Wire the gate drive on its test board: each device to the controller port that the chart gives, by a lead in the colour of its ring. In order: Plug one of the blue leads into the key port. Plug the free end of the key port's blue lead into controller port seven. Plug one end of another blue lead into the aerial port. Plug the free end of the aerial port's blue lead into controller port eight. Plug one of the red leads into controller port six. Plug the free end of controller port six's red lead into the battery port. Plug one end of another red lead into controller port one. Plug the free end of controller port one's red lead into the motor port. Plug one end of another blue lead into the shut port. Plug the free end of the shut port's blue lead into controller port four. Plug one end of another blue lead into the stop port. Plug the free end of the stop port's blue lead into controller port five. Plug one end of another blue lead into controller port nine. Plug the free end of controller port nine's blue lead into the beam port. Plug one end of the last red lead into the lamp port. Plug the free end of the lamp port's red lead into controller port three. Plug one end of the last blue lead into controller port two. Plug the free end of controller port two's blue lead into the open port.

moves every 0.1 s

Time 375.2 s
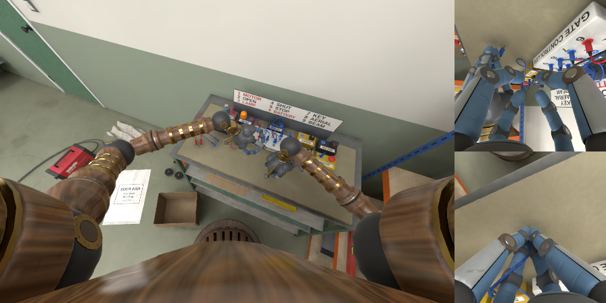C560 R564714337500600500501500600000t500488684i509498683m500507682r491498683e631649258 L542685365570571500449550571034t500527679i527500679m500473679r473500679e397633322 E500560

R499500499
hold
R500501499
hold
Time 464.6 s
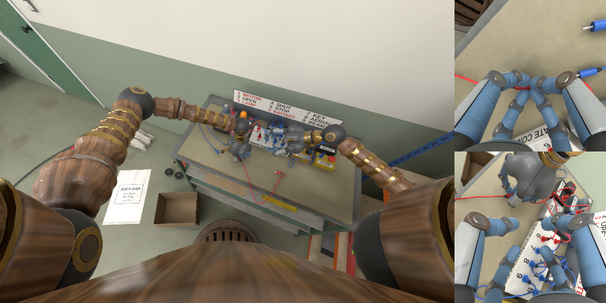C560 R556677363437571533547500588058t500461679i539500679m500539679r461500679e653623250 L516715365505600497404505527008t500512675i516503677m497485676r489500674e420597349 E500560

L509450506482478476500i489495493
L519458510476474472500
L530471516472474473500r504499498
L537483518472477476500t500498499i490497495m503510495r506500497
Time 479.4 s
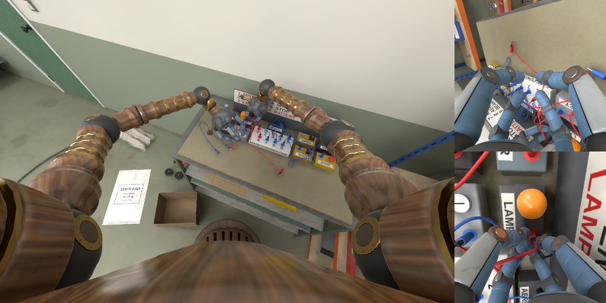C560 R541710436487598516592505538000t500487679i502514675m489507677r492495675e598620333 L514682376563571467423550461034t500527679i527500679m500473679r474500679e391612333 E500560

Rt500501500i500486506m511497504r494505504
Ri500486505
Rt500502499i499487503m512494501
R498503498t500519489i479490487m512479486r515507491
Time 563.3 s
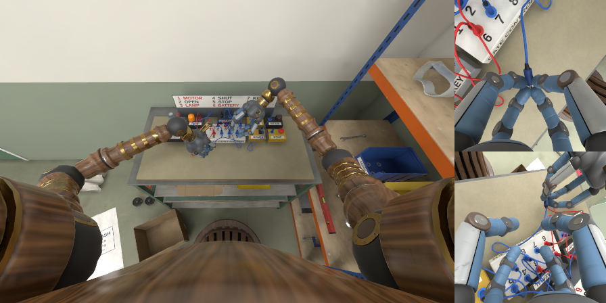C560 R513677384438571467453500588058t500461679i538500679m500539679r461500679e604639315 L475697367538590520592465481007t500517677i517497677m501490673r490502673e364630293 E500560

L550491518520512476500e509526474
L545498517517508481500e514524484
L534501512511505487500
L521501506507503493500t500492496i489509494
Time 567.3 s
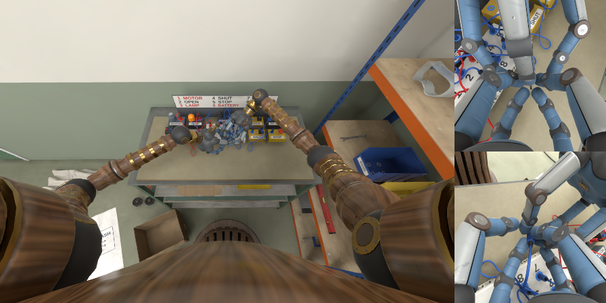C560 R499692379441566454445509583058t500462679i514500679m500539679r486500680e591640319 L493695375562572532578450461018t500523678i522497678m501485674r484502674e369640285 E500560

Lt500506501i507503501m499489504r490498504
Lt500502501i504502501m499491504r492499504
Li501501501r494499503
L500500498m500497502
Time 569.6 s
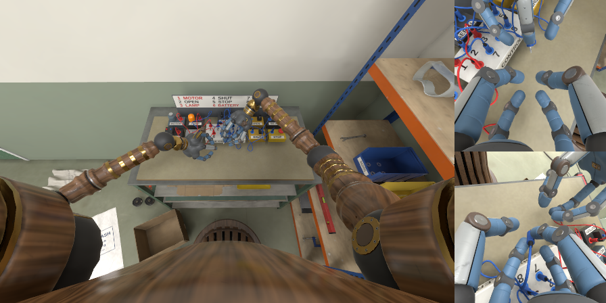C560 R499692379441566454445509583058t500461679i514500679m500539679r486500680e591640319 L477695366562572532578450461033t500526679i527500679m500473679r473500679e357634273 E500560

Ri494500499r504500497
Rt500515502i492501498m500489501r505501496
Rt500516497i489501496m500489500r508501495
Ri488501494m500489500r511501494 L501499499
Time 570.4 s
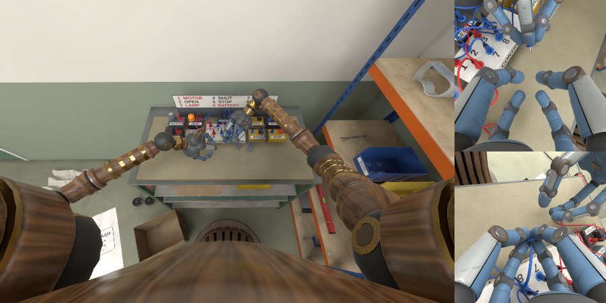C560 R499692379441566454445509583011t500486680i514500680m500516680r486500680e591640319 L477694366562572532578450461033t500526679i527500679m500473679r473500679e357634273 E500560

Rt500503499i497499498m500492497r504499499
Rt500505497i495500497m499489495r506499497
Rt500507497i492500497m499486494r509499496
Rt500506497i493501497m500492496r509500496
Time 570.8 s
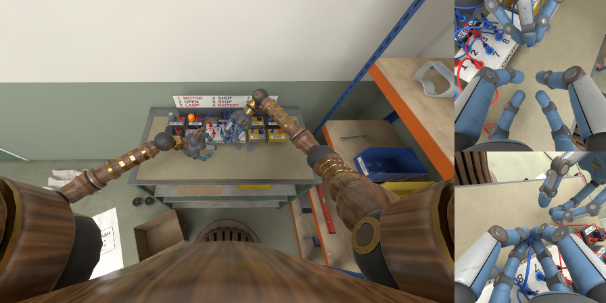C560 R499692379441566454445509583009t500486680i515499680m500514680r485499680e591640319 L477694366562572532578450461033t500526679i527500679m500473679r473500679e357634273 E500560

Rt500514492i481501489m500481488r520501488
Rt500522486i471501480m500470479r531501479
Rt500524484i467500476m500466475r534501475
Rr534500476
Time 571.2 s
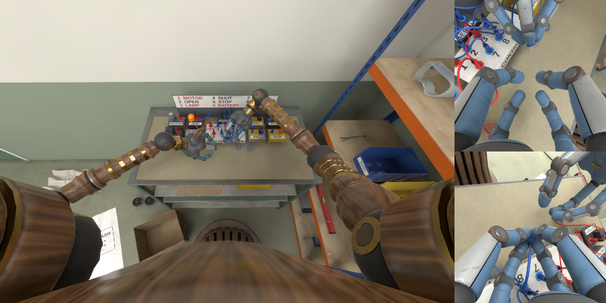C560 R499692379441566454445509583007t500487679i513500679m501514680r486500680e591640319 L477694366562572532578450461033t500526679i527500679m500473679r473500679e357634273 E500560

Rt500523485i468500477
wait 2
R502493501500501498500 L502499499497500504500
R504487504499503496500e504490508 L502498499494500510500
R511487513499506492500 L503498500491500517500
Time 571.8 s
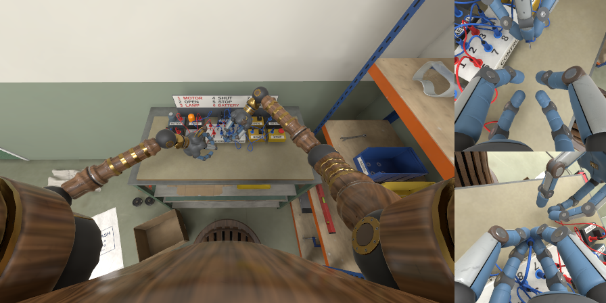C560 R500689380442568455447511584007t500487679i513500679m501514680r487500680e593639321 L477694366557577529581454463033t500526679i527500679m500473679r473500679e358633278 E500560

R518489521499509489500 L504498501489500522500
R520490524499511487500 L504497501488500524500e532497556
R522493526500514484500 L504497501488500524500e539502551
R523496528500516482500 L504499499488500523500
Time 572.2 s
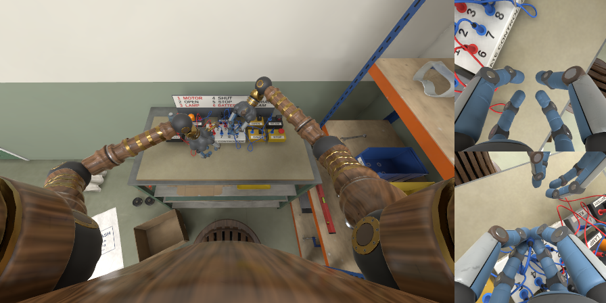C560 R508686391450578463466521591007t500487679i513500679m501514680r487500680e595631325 L477695366528595514592477469033t500526679i527500679m500473679r473500679e369630300 E500560

R524496530500519480500 L503498499489500522500
R526496535502524477500 L502498500491500519500
R529496540505530474500e502475517 L502499499493500514500
R532496542507533474500e501476516 L501499499496500508500
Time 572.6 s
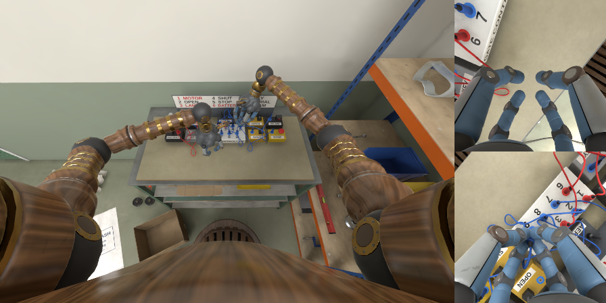C560 R520686407469593479509524597007t500487679i513500679m501514680r487500680e596622332 L476695365502600500596498471033t500526679i527500679m500473679r473500679e382624318 E500560

R532497543509534476500e496479515
R532502544511534479500e491483513
R531509543512532482500e487488511
R525521534511525487500e484497507
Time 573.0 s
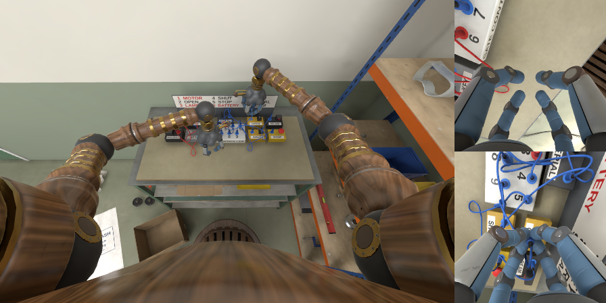C560 R535687428495600502559501581007t500487679i513500679m501514680r487500680e594615337 L477694366499600499596501471033t500526679i527500679m500473679r473500679e384623320 E500560

R517532523509516491500e483505503
R509530512506508495500
R504520503
R501509499
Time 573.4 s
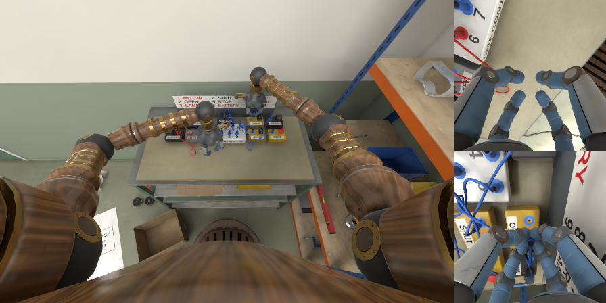C560 R540699435504599510571490570007t500487679i513500679m501514680r487500680e590617337 L477695365499600499596501471033t500526679i527500679m500473679r473500679e384623320 E500560

hold
hold
hold
hold
hold
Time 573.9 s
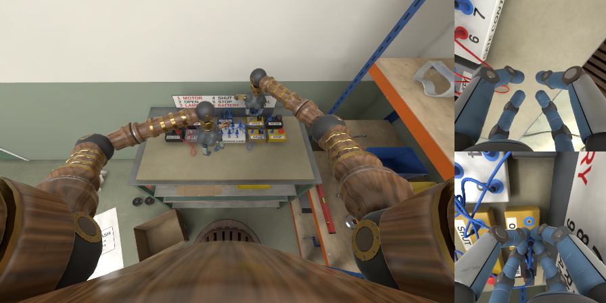C560 R540699435504599510570490570007t500487679i513500679m501514680r487500680e590617337 L476695365499600499596501471033t500526679i527500679m500473679r473500679e384623320 E500560

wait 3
L500500499
R499503499
R498509500
R498513500 L500499499
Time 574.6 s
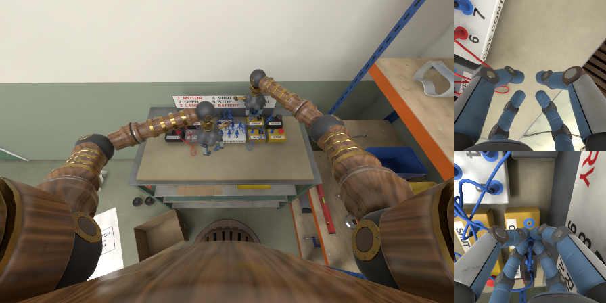C560 R540701435504599510570490570007t500487679i513500679m501514680r487500680e588618337 L476695366499600499596501471033t500526679i527500679m500473679r473500679e383623320 E500560

R499512499
R500510498
R500507498
R500505499
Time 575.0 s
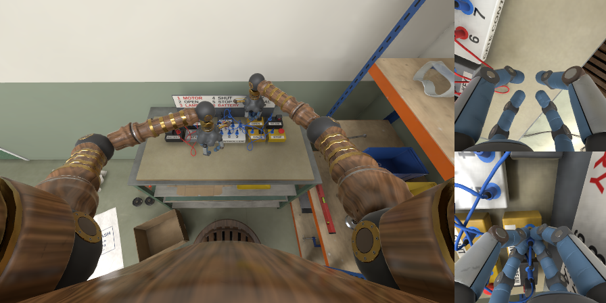C560 R540706435505599510570490570007t500487679i513500679m501514680r487500680e586620337 L476695366499600499596501471033t500526679i527500679m500473679r473500679e384623320 E500560

R500504500
R500503501
hold
R501501500
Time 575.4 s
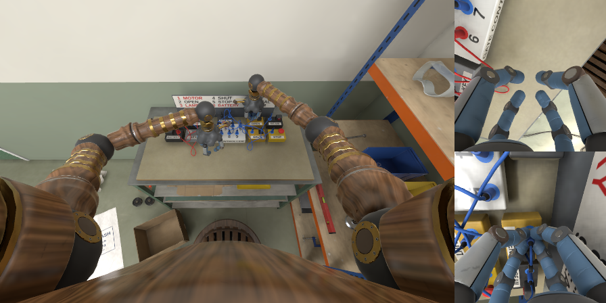C560 R540707436505599510570490570007t500487679i513500679m501514680r487500680e585620338 L476695366499600499596501471033t500526679i527500679m500473679r473500679e384623321 E500560

hold
hold
Rt500531478i458500465m499456464r544500464
R501502500t500532476i456500462m499454461r546500461
R501506500t500533475i456500461m500454460r546500460
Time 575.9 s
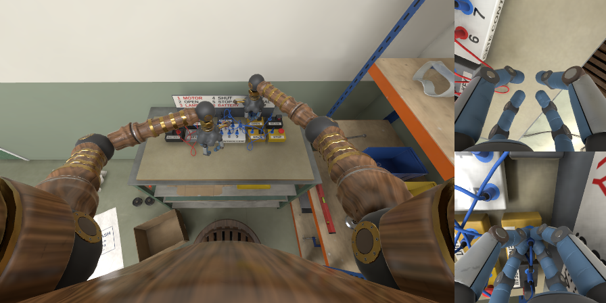C560 R540708436505599510570490570007t500488679i513500679m500514680r487500679e585620338 L476695366499600499596501471033t500526679i527500679m500473679r473500679e384623321 E500560

R501510499
R501511500
R501511500
R501514499
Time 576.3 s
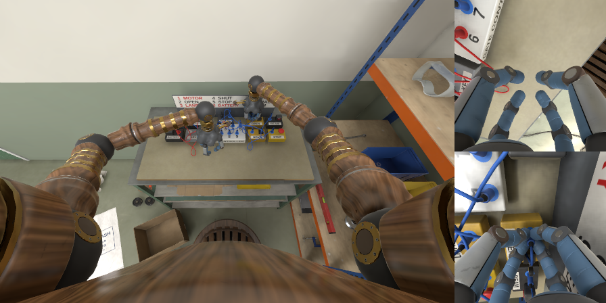C560 R540710437505599510570490570006t500488678i513500679m501514680r487500679e584620338 L477695366499600499596501471033t500526679i527500679m500473679r473500679e384623321 E500560

R501515500
hold
hold
R501513499
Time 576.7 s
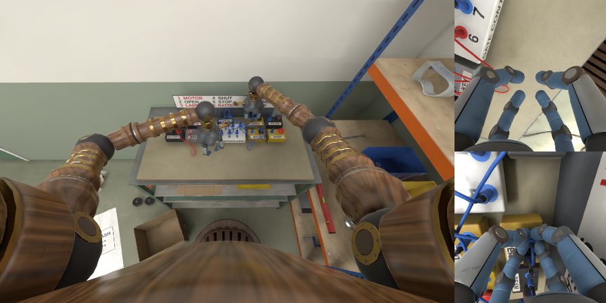C560 R540710437504599510570490570006t500488678i513500679m501514680r487500679e583621339 L477695367499600499596501471033t500526679i527500679m500473679r473500679e384623322 E500560

hold
R501512499
R500506499e498498501
R500501499
R500499499
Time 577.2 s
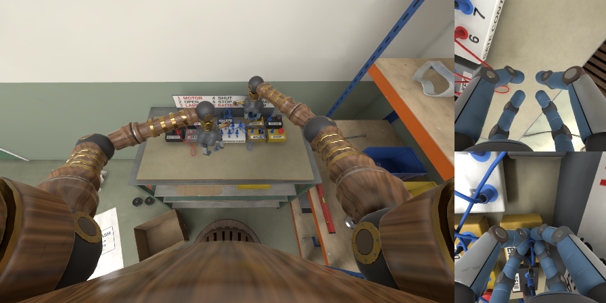C560 R540710436505599510570490570006t500488678i513500679m501514680r487500679e584620338 L477695366499600499596501471033t500526679i527500679m500473679r473500679e384623321 E500560

R500498498
hold
R500498499
hold
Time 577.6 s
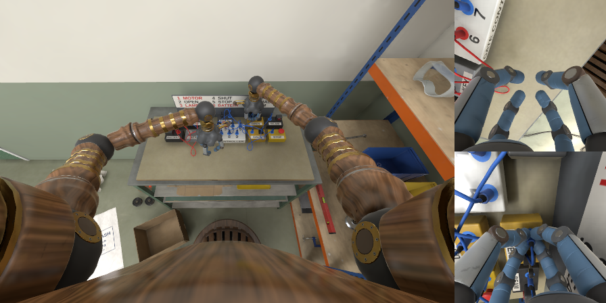C560 R540710436505599510570490570006t500488678i513500679m501514680r487500679e584620337 L476695366499600499596501471033t500526679i527500679m500473679r473500679e383623320 E500560

hold
R500499499t500531476i456500462r545500461 L500479499t500503500i503500500m500497500r497500500e498491505
Rt500519485i470500476m499468474r531500475 L500459499501500499500t500509500i508500500m500491500r492500500e496483509
R500500499t500494496i500500493m499499492r500500493 L500451499t500512500i511500500m500488500r489500500e496481511
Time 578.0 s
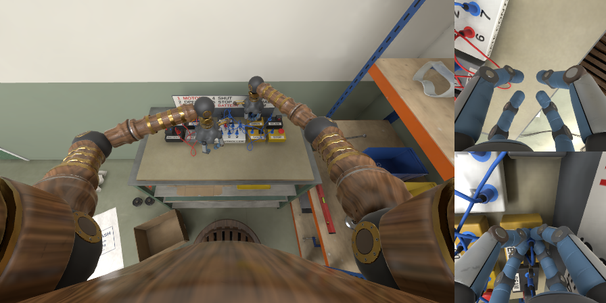C560 R540710436504599510570490570007t500488678i513500679m501514680r487500679e584620337 L476686366500600500596500471040t500530679i530500679m500471679r471500679e382620322 E500560

Rt500478501i523500500m499522499r477500500 L500455498i509500500e498483511
R500498498t500473502i527500501m499526501r473500501 L500471498500500500500
R500495498t500478503i526500504m500526503r472500503
R501493497t500491501i511500502m500511502r480500502 Lr499500500
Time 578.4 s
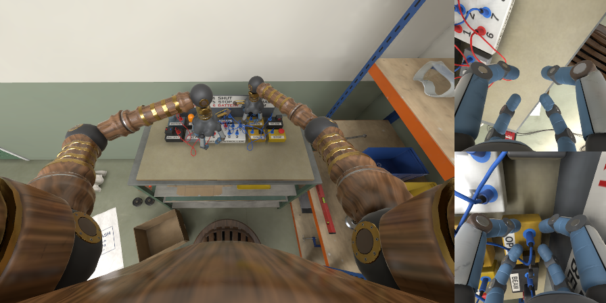C560 R539710436505599510570490570055t500462679i536499678m500536678r464500678e585620337 L476673365500600500596500471058t500539679i538500679m500461679r462500679e381615324 E500560

R500486496t500499500r486500501 L501500499
R499468492
R498450485m500499500r496500501e520489500
R500441474i499500500r500500501e528489497
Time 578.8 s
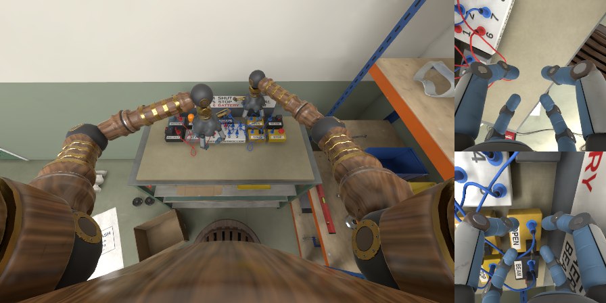C560 R539697432505599511570489570060t500461679i540500679m500540679r452500679e592618335 L477674365500600500596500471058t500539679i538500679m500461679r462500679e381615324 E500560

R501443462r506500500e530493492
R502454450r509500500e530501486
R502467445r508500500e527507482
R502480456r505500500e518508486
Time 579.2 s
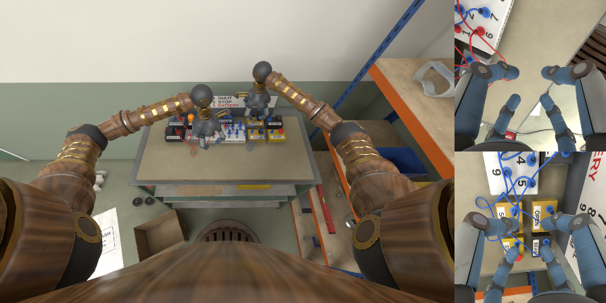C560 R539677413504599512570488570059t500461679i539500679m500540679r459500679e607619329 L476674365500600500596500471058t500539679i538500679m500461679r462500679e381615325 E500560

R501488472e508504493
R500495487
hold
R499500498
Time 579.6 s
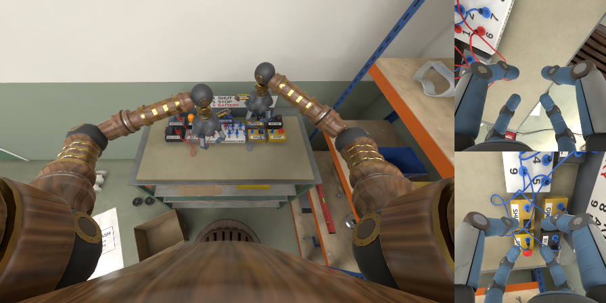C560 R540674406504599511570489570059t500461679i539500679m500539679r461500679e610621326 L476674366500600500596500471058t500539679i538500679m500461679r462500679e381615325 E500560

hold
hold
hold
hold
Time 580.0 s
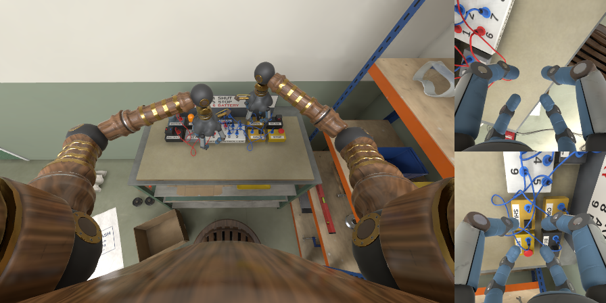C560 R540674406504599510570489570059t500461679i539500679m500539679r461500679e610621326 L476674366500600500596500471058t500539679i538500679m500461679r462500679e381615325 E500560

hold
R499499499
hold
R500499498 L500499498
hold
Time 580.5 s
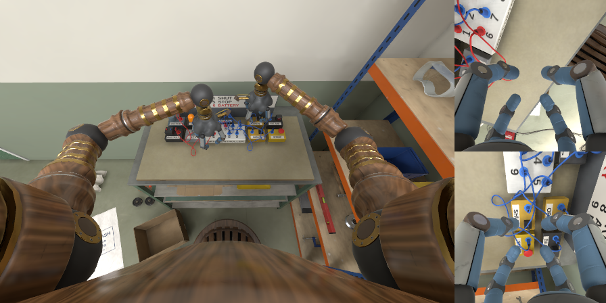C560 R539674406504599510570490570059t500461679i539500679m500539679r461500679e610621326 L476674365500600500596500471058t500539679i538500679m500461679r462500679e381615324 E500560

L497499494
L492499486
L484500471
L473500454e470506471
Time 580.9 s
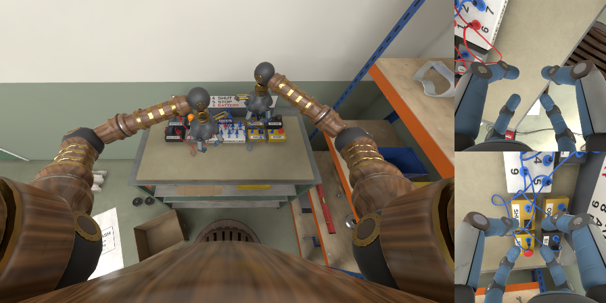C560 R539674406504599510570490570059t500461679i539500679m500539679r461500679e610621326 L473674359500600500596500471058t500539679i538500679m500461679r462500679e377617320 E500560

L466499442e463505462
L464499439e462505457
L470500447e470503462
L480500464
